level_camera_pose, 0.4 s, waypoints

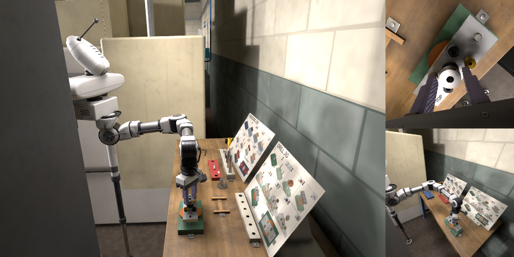R -28 601 894, -1 100 0, -63 0 -78, 39. Camera 699, -1 32 95, 100 3 0
R493650473499600500437500422039

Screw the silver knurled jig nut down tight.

R493650474500600501506501400039
